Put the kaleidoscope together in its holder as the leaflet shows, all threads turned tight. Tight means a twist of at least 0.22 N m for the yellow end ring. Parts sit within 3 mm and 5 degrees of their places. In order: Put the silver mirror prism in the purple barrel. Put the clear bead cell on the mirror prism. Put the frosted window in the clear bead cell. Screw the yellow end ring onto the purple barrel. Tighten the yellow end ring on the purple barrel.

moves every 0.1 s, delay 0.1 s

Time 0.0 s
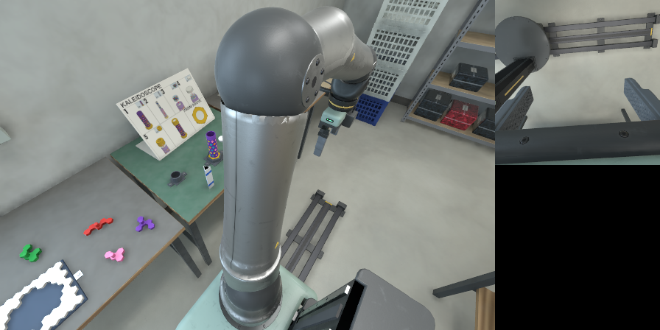C549 R560609367500600500562500578110e505525300

hold
B500497500
B500488500
B500475500
B500463500
B500453500
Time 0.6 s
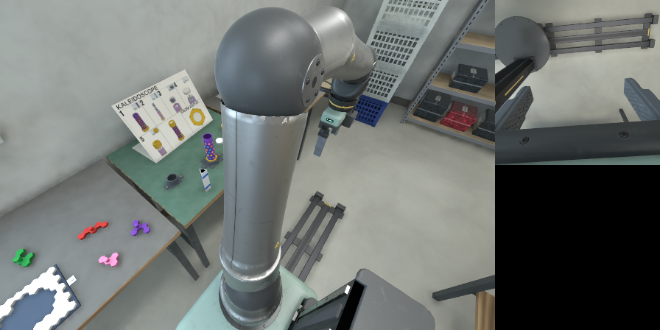C549 R560609367500600500562500578110e503525299

B500446500
B500441500
B500438500
B500437500
B500439500
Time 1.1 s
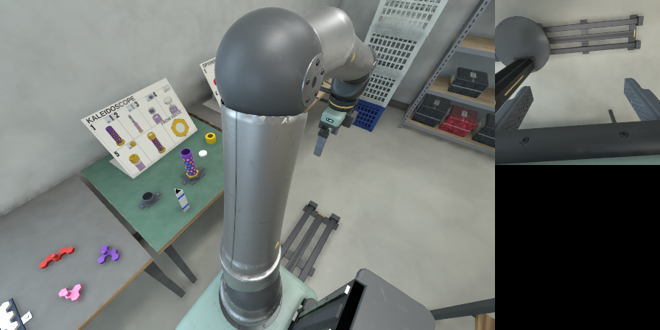C549 R560609367500600500562500578110e502525297

B500444500
B500450500
B500459500
B500469500
B500481500
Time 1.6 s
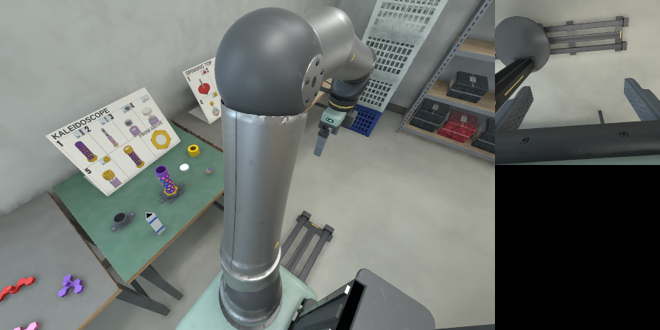C549 R560609367500600500562500578110e503525299

hold
hold
hold
hold
hold
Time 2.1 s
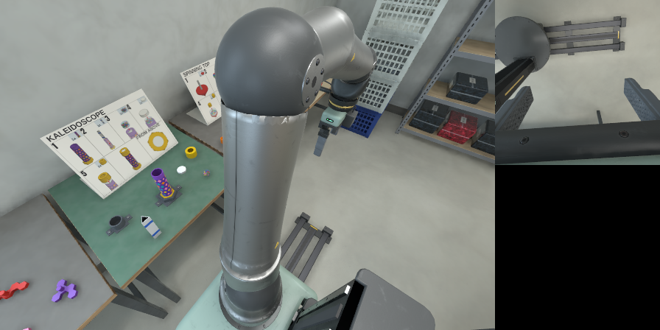C549 R560609367500600500562500578110e505525300

hold
R495501499
R487503497500501500495
R476505493500503500500
R467507491500504500492
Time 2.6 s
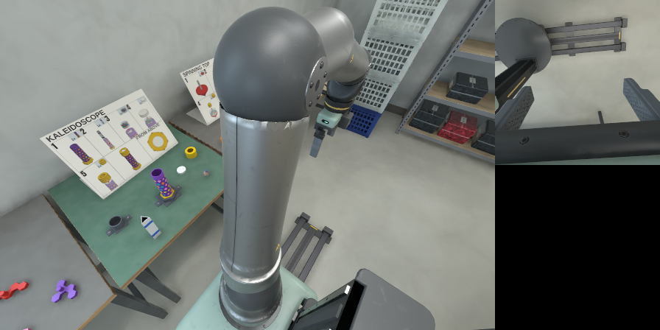C549 R556610366500600500563500577105e505524298

R459509489500504500500
R453510488500504500496
R451510487500505500500
R451510487500505500495
R451511487500505501500
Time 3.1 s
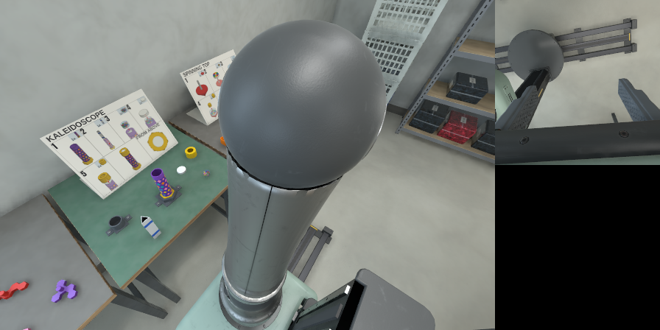C549 R532615360501600500570499572091e508522281

R451511487500505501495
R451510487499505500500
R451510487499505500495
R451511487500505501500
R451511487500505501495
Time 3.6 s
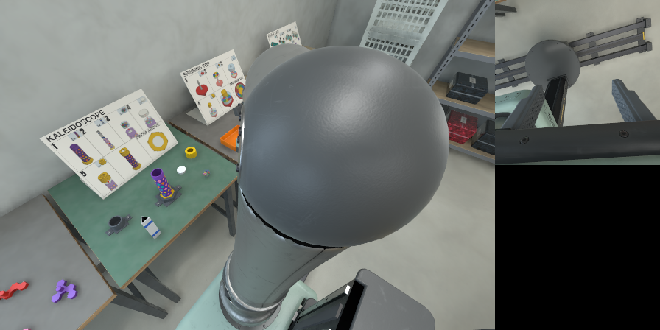C549 R504621353501600500576499565081e510523272

R451510487500505501500
R451511487500505501496
R451511487500505501500
R451511487500505500495
R451510487500505500500
